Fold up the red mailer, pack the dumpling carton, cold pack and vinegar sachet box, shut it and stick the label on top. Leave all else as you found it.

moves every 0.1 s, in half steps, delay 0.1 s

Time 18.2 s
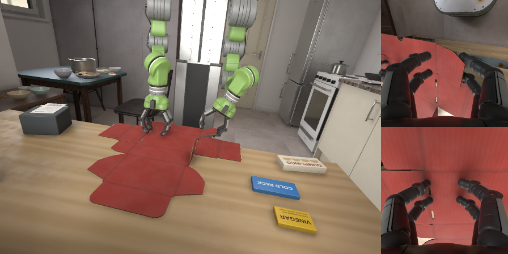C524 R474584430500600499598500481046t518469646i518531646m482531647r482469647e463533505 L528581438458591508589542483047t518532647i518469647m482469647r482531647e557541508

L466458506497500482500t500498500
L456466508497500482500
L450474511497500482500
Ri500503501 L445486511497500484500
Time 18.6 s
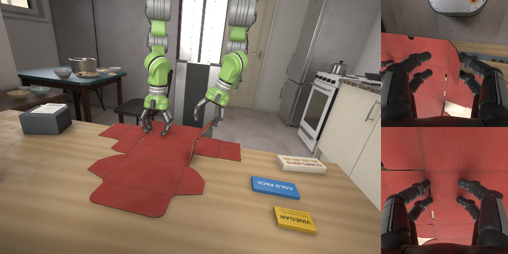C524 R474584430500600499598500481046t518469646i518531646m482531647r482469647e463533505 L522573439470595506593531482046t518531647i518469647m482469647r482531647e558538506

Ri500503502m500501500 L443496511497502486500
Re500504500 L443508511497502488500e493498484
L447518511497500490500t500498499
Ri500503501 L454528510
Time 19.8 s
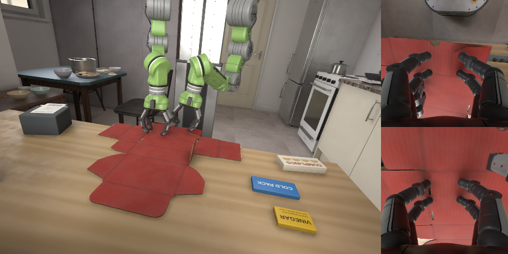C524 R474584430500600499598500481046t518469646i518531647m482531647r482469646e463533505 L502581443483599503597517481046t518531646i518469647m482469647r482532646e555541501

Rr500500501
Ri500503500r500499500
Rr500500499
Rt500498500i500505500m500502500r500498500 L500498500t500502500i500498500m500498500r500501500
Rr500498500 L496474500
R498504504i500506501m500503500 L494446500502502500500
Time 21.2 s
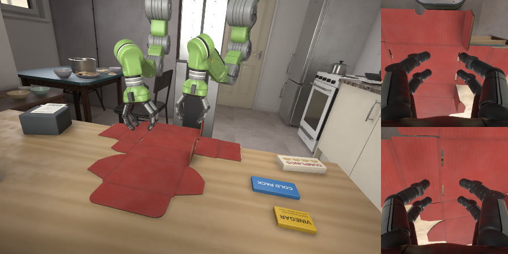C524 R461575417521598497596479481050t518467646i518534646m482533646r482467646e458529496 L509567426497600501598503479049t518533646i518467647m482467647r482533647e548530488

R416508426490502466500 L509570489
R422506432490502468500 L504568498
R450502457493502478500 L500556502
R481498485 L500542502496500500500
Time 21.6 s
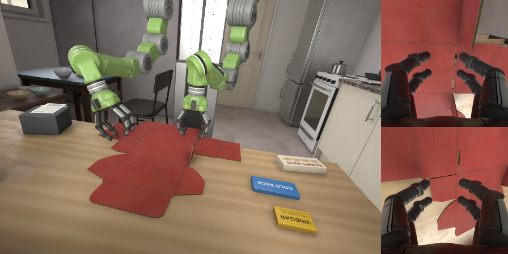C524 R445577402543590491588456481050t518467646i518533646m482533646r482467646e446525481 L510581423500600501598500479049t518533646i518467647m482467647r482533647e547536487

R502484506496500500500 L502522506486500503500
R507470514494500502500 L506510508474500505500
R505464516494500502500 L507510510468500506500
R505472514494500500500 L504510508470500506500r500500499
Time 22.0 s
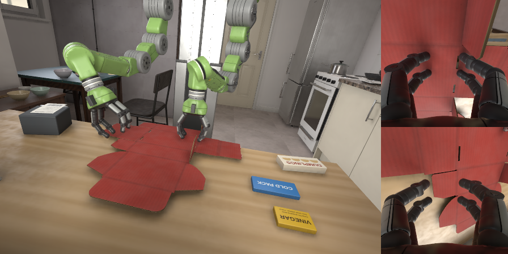C524 R444573403544589488587455483050t518467646i518533646m482533646r482467646e444525481 L510584423497599489598500479049t518533646i518467646m482467646r482532647e550540492

R508508502496500500500 L502510506482500503500i500500501r500501499
R515544489 Lt500501501
R527542485 L502508502498500498500
R537516486 L504508500502500498500m500499501
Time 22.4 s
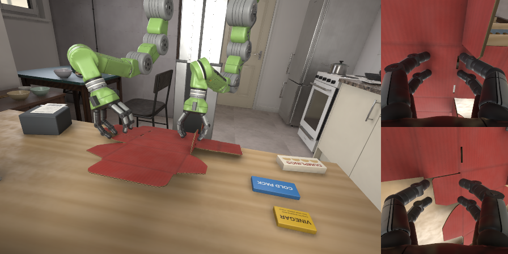C524 R446576402544589487587454484050t518467646i518533646m482533646r482467646e445526483 L510584423495597478598500479049t518533646i518467646m482467646r482533646e554542499

R536502490502502502500 L504508498512500495500r500500501
R534502492504500504500i500499500m500499500r500502500 L502508498522500495500i500499502
R524496491506500508500t500508499i500491499m500492499r500509499 L502510496528500495500
R521488489509500512500t500513498i500484497m500484497r500516497 L502510498528500493500i500498501m500498501
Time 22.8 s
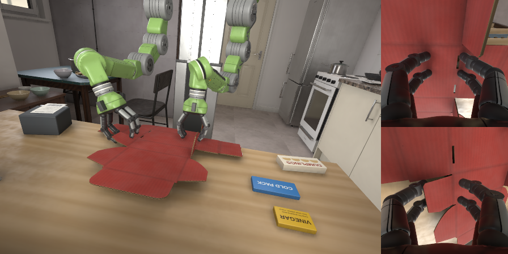C524 R452577400542590489588457483052t518464647i518533646m482532646r482468647e448527481 L510584423497599487598500479049t519533647i518468647m482468646r482534647e552541495

R525478489509502516500t500502500i500502500m500502500r500498500 L502510500520500493500i500498501r500499500
R534472490507500518500t500497501r500492501 L502510502512500495500m500497501
R544468492503500520500m500510502r500490501
R552474491503500518500t500498500r500495500 Li500497501
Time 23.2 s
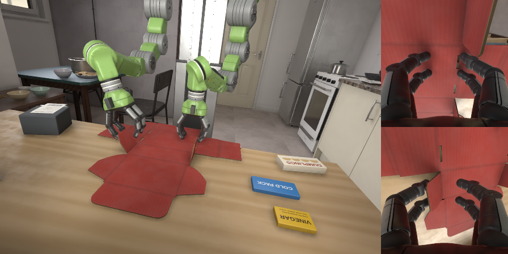C524 R458573398532595493593468480047t518468647i518530646m482530646r482468647e451524478 L510584422499600499598501479049t518533647i518468647m482468646r482533647e548539488

R555484489503500518500
R555496489505500516500r500501500 Lm500497501
R555508489503500512500r500502500
R553518489503500510500
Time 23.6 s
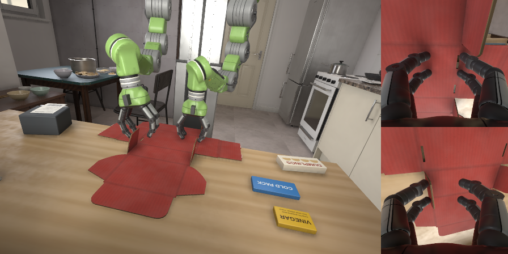C524 R468571396520598496596479479052t518465647i518533646m482533647r482465647e458522475 L510584422499600499598501480050t518533647i518468647m482468647r482533647e548538488

R546526492t500502500 Lm500496501
R538532494
R526532497t500503500r500502500
R518530497t500501500 Lt500500499i500497500
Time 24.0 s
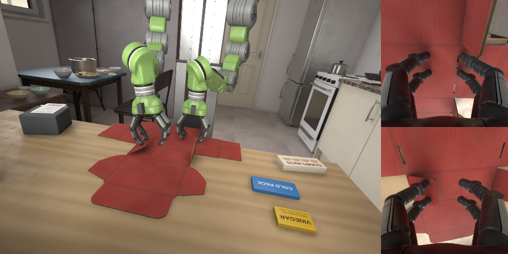C524 R477577394516599497596483479050t518467647i518533646m482533647r482466647e463522473 L510584422499600499598501480050t518533647i518467647m482467647r482533647e548538488

R510520499
R504514502t500499500
hold
R500498502 Lt500500501
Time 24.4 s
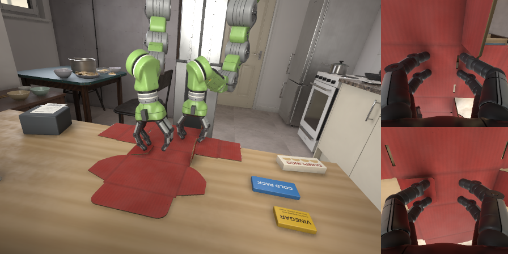C524 R479580393517599496596483479049t518467647i518533646m482533647r482467647e464523473 L510584422499600499598501480050t518533646i518467646m482467647r482533647e548538488

R504470500r500501500
R504438502 L502504504
R497420512500500498500 L502480504
R486426531500500496500 L502458498i500498501
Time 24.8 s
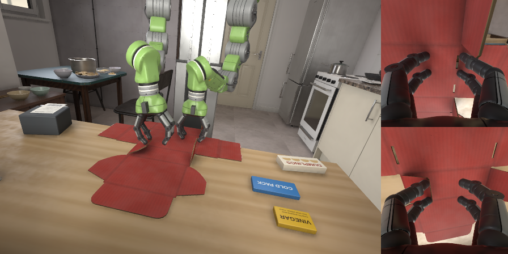C524 R480573394517598496596483479050t518467647i518533646m482533647r482467647e464522472 L510583422500600500598500480051t518533647i518466647m482466647r482533647e548538488

R463450558497500490500r500499500 L496456462i500501500m500500499
R444476581497500488500r500499500 L496480428i500502500m500502499
R433494594499500486500 L496506420
R433498596499500486500 L496528434m500502500
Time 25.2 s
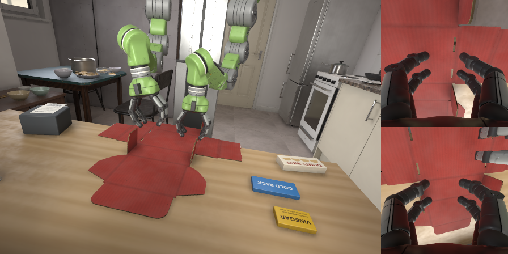C524 R472564406523597493595476480050t518467647i518533646m482533647r482467647e460524482 L510577413500600500598500479051t518533647i518466647m482466647r482533647e545535481

R439504599499498486500 L498542464m500501500
R447508601499498486500 L501544488
R456516607499498486500 L502528502
R466526608499500486500 L504520506
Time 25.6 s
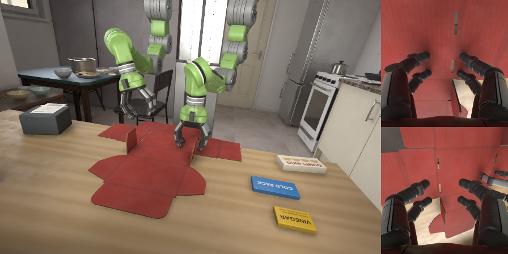C524 R460564426533594491592466481050t518467647i518533646m482533647r482467647e456528500 L509584406500600500598500479050t518533647i518467646m482467646r482533646e543535474

R478536605499500486500
R483544601501500488500
R489560587501498490500 Lr500501501
R494568566500498492500 Li500500501
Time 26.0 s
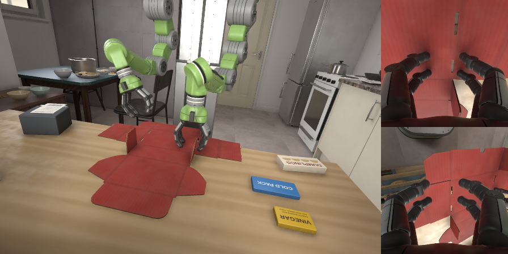C524 R455572447541590490588457481050t518467647i518533646m482533647r482467647e459532520 L509584406500600499598500479050t518533647i518467646m482467646r482533646e543535474

R498550536
R501520514502500498500
Lm500499501
hold
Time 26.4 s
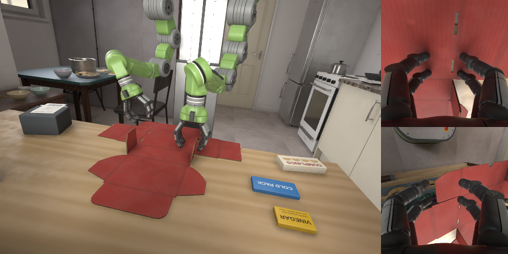C524 R455580454545589490587454482050t518467647i518533646m482533647r482467647e462534527 L509584406500600499598500479050t518533647i518467646m482467646r482533646e543535474

hold
Lt500499500
R502500498
R502502496 Li500500502
hold
R500500498
